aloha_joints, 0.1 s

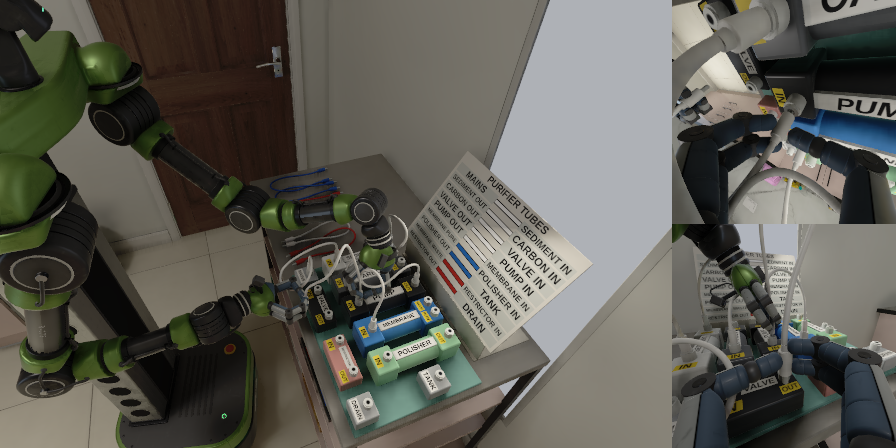R joints -9 -31 132 61 -26 27, 494 -151 973, 99 -13 1, -13 -99 8, 5, tips 0 -10 125, 12 11 131, -12 12 131. L joints -24 46 67 18 -88 -143, 622 -151 957, -42 -48 -77, 90 -13 -41, 7, tips 0 12 127, 12 -16 131, -12 -8 128. Torso joints 549. Base. Camera 491 -695 1757, 9 71 -70, 99 -12 1
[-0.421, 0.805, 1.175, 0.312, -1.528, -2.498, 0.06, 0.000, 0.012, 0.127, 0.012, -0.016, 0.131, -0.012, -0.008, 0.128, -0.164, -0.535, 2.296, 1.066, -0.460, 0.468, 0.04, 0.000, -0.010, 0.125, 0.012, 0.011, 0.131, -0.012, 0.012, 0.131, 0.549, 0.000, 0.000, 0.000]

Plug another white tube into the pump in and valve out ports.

[-0.450, 0.791, 1.245, 0.207, -1.543, -2.506, 0.22, 0.000, 0.022, 0.130, 0.012, -0.020, 0.130, -0.012, -0.025, 0.131, -0.163, -0.536, 2.296, 1.069, -0.460, 0.464, 0.00, 0.000, 0.003, 0.117, 0.012, -0.004, 0.122, -0.012, -0.003, 0.122, 0.549, 0.000, 0.000, 0.000]
